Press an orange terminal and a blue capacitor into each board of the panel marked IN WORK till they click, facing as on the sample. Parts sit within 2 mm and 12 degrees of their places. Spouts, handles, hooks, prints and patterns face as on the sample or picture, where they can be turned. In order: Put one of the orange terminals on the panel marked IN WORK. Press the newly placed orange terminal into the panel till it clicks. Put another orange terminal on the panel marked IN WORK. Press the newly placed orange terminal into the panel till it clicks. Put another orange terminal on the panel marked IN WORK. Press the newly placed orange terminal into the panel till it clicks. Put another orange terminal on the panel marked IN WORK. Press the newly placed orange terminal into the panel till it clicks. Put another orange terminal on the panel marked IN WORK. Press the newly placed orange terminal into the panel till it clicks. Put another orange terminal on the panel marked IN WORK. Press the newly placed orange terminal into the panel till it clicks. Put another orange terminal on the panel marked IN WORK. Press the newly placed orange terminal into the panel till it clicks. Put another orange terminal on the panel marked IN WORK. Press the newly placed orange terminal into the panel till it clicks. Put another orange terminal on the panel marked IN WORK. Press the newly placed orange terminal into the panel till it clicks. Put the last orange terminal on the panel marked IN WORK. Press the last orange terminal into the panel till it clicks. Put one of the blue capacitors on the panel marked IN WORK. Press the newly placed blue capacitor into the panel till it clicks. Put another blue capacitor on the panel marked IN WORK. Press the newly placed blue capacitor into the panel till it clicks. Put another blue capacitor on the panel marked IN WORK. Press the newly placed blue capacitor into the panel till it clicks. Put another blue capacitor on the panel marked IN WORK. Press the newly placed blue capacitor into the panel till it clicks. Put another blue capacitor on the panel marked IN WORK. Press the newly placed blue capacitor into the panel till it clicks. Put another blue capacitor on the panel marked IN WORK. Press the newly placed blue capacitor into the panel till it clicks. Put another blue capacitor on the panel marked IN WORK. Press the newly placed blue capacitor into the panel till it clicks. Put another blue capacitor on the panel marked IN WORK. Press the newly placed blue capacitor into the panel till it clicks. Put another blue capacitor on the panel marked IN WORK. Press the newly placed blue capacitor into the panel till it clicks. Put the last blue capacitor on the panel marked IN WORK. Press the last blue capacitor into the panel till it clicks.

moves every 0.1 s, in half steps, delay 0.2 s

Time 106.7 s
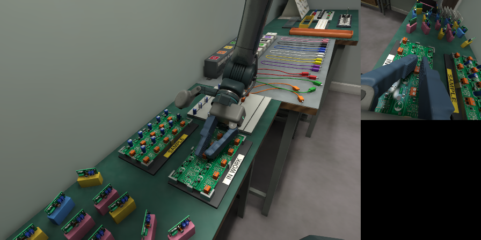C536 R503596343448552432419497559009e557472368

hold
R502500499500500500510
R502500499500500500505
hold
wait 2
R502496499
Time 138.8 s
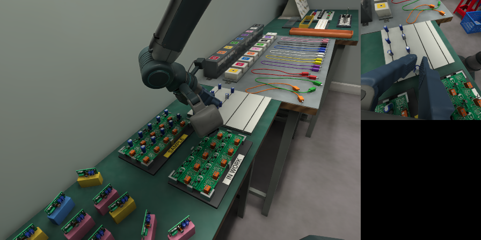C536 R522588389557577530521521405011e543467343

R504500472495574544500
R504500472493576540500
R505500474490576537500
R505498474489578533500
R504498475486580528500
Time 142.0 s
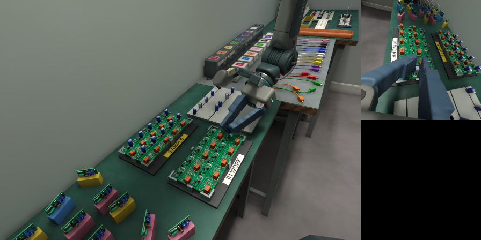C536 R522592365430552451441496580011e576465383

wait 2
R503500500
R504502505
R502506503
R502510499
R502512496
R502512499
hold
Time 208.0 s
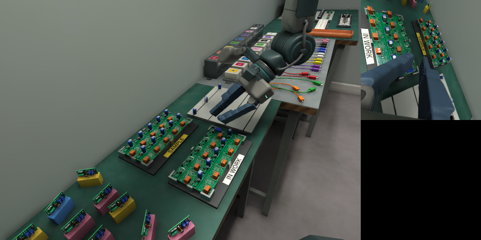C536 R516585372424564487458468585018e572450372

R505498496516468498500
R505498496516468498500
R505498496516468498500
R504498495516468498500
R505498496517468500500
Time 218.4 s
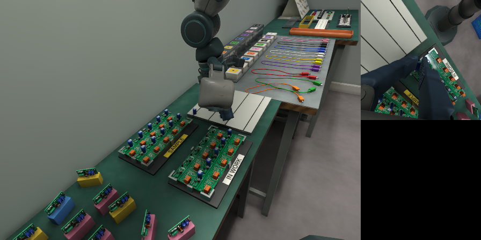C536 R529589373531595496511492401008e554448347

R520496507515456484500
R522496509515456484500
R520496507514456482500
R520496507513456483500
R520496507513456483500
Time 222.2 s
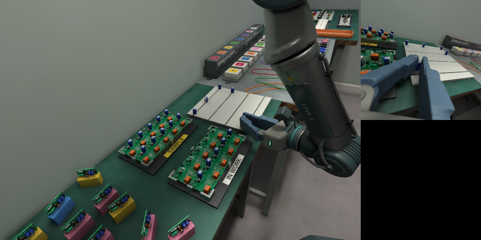C536 R540595381444514582582500557007e538501342

R505512496504490499500
R503508500
R503504498
hold
R503498498
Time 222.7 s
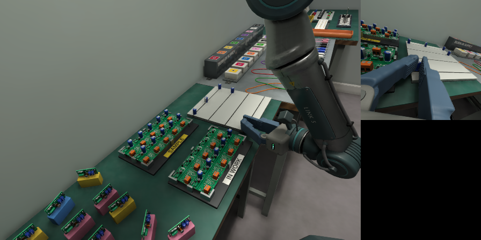C536 R541597380439513579579497561007e540506346

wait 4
R504498499
hold
hold
R504498499500500500508
R506496498
hold
hold
hold
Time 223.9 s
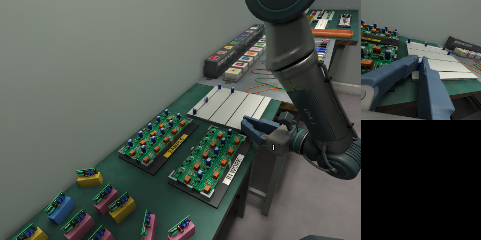C536 R541597380439512579579497561012e540506346

hold
R503498500
R506498501
R506494501
R506486501
R503474500
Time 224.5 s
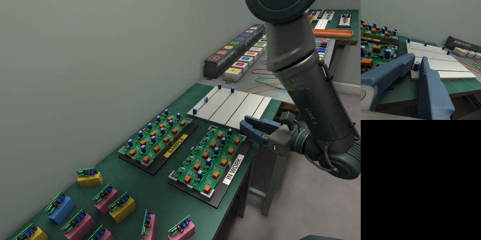C536 R542597380439513578579497561015e541506347

R503460500
R502460499
R500470500
R501484502
R503492500
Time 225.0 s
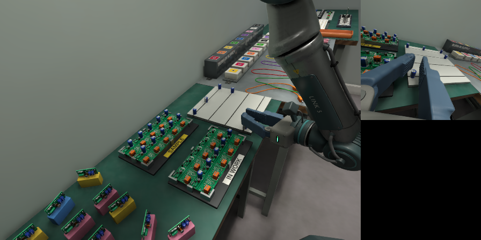C536 R542589380439513578579497561015e540499347

hold
hold
hold
R503498500496502501500
R503500500490504500500
R503502500478512497500
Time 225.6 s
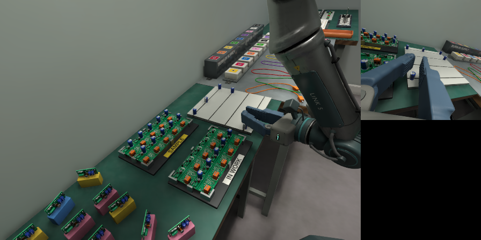C536 R542589380440513579579498561015e540498347

R504502499464524495503
R508504497451538491500
R509506496446550490500
R511504494448560491500
R511502494454566489500
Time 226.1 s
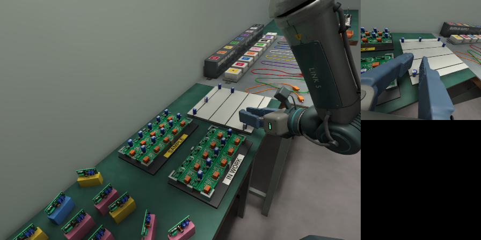C536 R543591380461542582592512538018e539474336

R511502494462572489500
R508500494472574489500
R506500495482572489500
R505498496489570486500
R508498497500572483500
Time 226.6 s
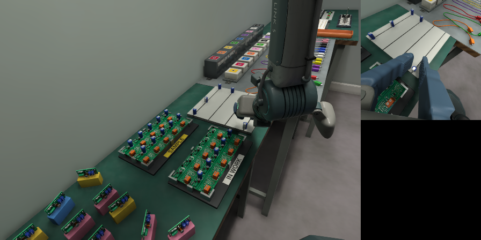C536 R545591379516567573596507473018e543454329

R509498496507572480500
R512498493513564478500
R512498493517552480500
R511502494514534485500
R506504498508518491500
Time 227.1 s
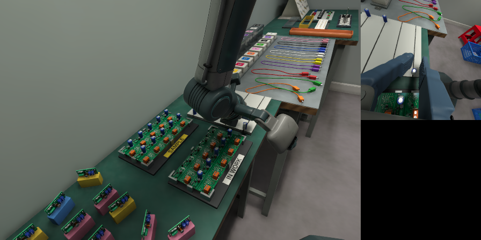C536 R547592377567554550561496421018e539468332

R504504499
R503502500
hold
R503500500
hold
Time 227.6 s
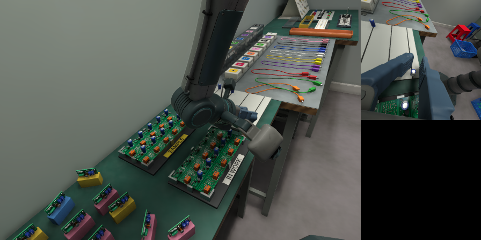C536 R547593377571552548558496418018e538473333

hold
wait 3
R501510502
R498524504500498500500
R498524504
R498514504
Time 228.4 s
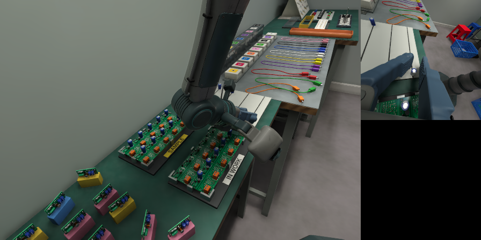C536 R547596377571551548558496419018e537476333

hold
R501500502501500502482
hold
R503498500500500500500
hold
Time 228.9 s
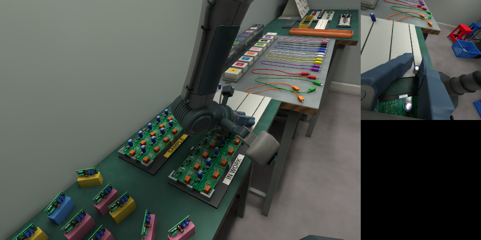C536 R547598377571551549558497419011e537478334

R503494500
R503480500
R503464500
R500454500501502504500
R498454497502508509500
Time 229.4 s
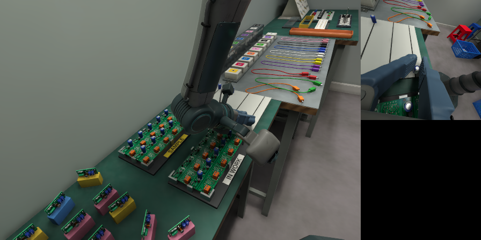C536 R546594378571551549559497419011e538475333

R490466493503518520500
R483480487504530532500
R477492485505544544500
R470500483505554551500
R467504479504562552500
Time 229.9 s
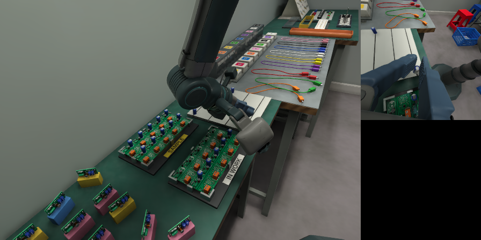C536 R543588375567565537540511409011e542462336

R466502478501566549500
R466502478500570544500
R466500478498572541500
R466502478496574538500
R465500479493576535500
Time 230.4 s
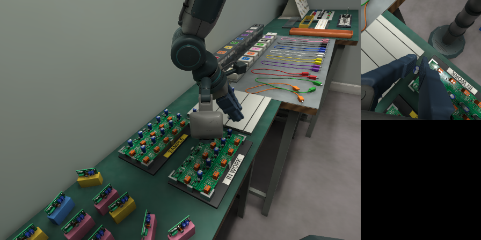C536 R533589370546589504474518405011e550452344

R465500479491576529500
R465498479487576527500
R465498479485578523500
R465498479482578523500
R465498479478576521500
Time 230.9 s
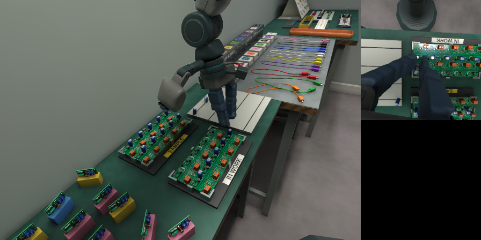C536 R523589364514596475417498445011e557448352

R465498479474576519500
R465498479469576515500
R465496479463574515500
R463496477459570515500
R463494477456568515500
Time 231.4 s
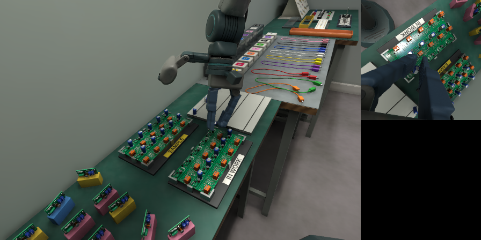C536 R512589360475586456403479513011e562449360

R463494477451566511500
R463494477448560511500
R469502481451550511500
R474506485458538511500
R484512489470524507500
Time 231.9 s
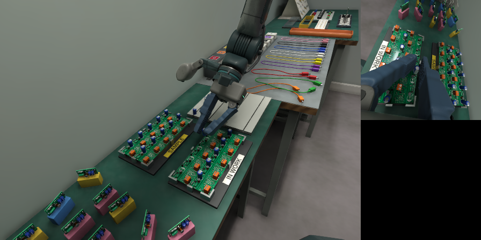C536 R501588355438559449431490572011e563458368

R492516493485512503500
R499514496494504502500
R502510496
R502506499
hold
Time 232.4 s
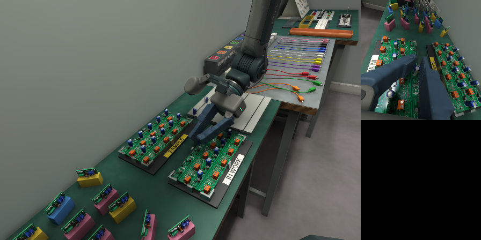C536 R499591355432551448438497578011e561467371

R502498499
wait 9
R499502498500504500500
R499510498500506500500
R499514498
R500512500
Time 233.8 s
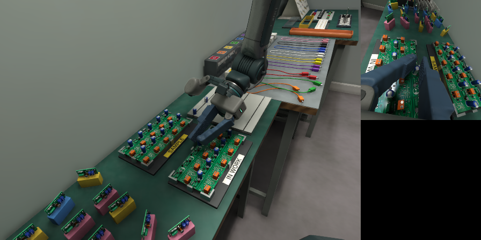C536 R499593355431551449439497579011e561468371

R502506499
hold
hold
R502500499500500500510
R502500499500500500504
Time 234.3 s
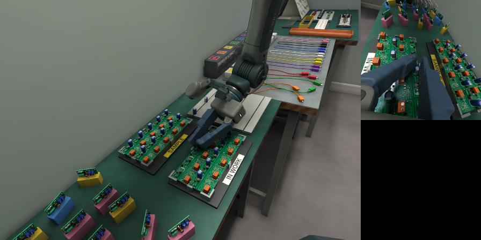C536 R499595355430551450440497580011e560470371

hold
hold
hold
hold
R502496499
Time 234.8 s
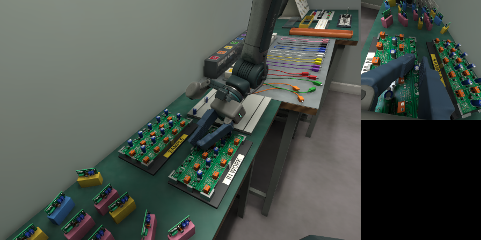C536 R499595355430551450440497580015e560470371

R500494500
R500488500
R500480500
R506476498
R513478498
R519486499
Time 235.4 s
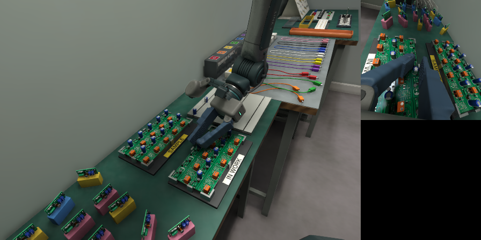C536 R499593355430551450440497580015e561467371

R520494497
R518502497
R509512496
R502520496
R499526496
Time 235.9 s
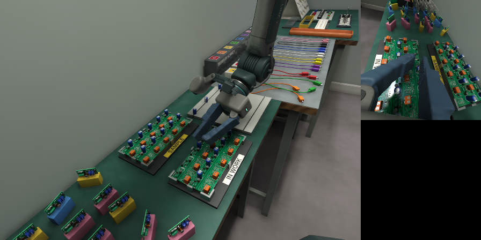C536 R503591354430551450440497580015e563466372

R498532494
hold
R499522496
R500508497
R500502497
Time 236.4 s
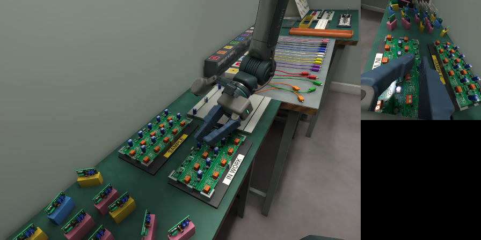C536 R503592355429549449440496580015e563468373

R500500497
hold
hold
R500490497
R502480499502500499503
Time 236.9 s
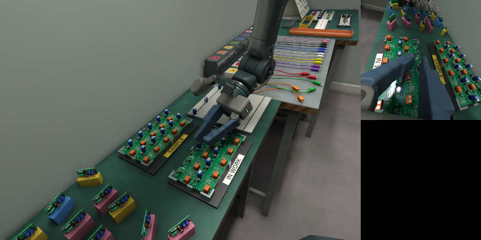C536 R503592355430551450440497580015e563467372

R505482506502502499500
R507492520502504499500
R514500547500510497500
R520498575502516496500
R527496597502520496500
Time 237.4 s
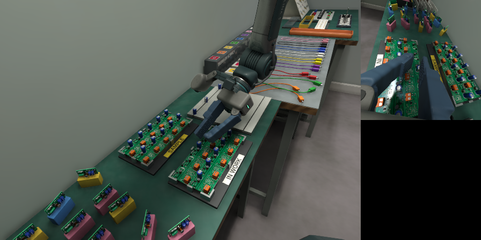C536 R504589357430552452442497581018e565464373

R528498606502520496500
R530500607503522498500
R528500609503524498500
R530498607503524498500
R528498609502522499500
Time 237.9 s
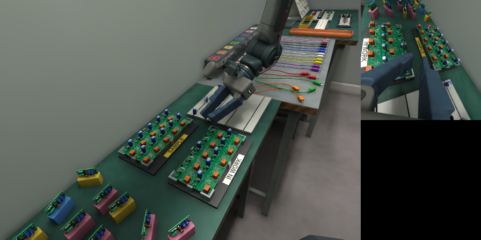C536 R511589384424555466457497590018e577464384

R530498607502522499500
R530498607503524500500
R528498609501524502500
R528498609501524502500
R530498607502524503500
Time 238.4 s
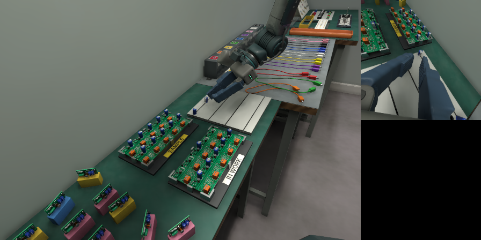C536 R519589413419556482476497597018e589467392

R528498606501524504500
R526502600501522504500
R523506588501518504500
R516508558502514503500
R510508530501508502500
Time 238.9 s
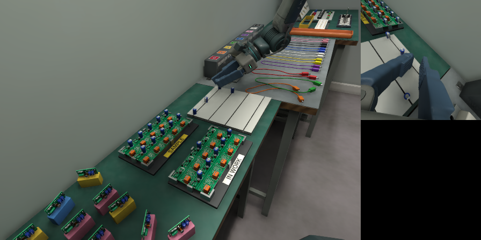C536 R528590443415552499497497600018e598474398

R502506509
R500506500
hold
hold
hold
